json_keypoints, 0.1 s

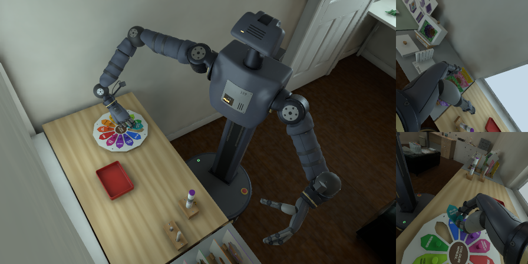R 314 -430 107, -29 25 -92, 34 93 15, 7, tips 15 34 124, 24 56 126, 6 56 126, -10 41 63, -21 39 57. L 520 348 447, 42 -79 -45, -73 -59 35, 96, tips 15 12 123, 21 -106 124, 4 -106 125, -13 -107 122, -28 -104 102. Base. Camera 992 291 1317, -56 -28 -78, -57 81 12
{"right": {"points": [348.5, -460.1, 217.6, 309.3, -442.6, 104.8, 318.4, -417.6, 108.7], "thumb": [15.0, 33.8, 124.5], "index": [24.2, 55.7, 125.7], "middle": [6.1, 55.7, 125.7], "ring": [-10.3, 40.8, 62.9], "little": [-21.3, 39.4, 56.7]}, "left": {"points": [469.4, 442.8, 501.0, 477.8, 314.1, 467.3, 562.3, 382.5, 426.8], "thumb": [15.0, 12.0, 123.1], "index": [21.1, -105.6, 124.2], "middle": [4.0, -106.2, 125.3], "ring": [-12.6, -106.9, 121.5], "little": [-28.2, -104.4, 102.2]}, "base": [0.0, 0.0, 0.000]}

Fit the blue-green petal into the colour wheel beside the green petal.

{"right": {"points": [333.7, -467.6, 190.2, 292.5, -451.3, 78.2, 297.0, -432.1, 81.2], "thumb": [14.8, 38.8, 123.4], "index": [23.6, 53.2, 124.8], "middle": [5.9, 54.0, 124.5], "ring": [-10.0, 40.5, 63.3], "little": [-20.8, 39.4, 57.0]}, "left": {"points": [469.3, 443.0, 500.9, 477.7, 314.4, 467.2, 562.2, 382.8, 426.8]}}
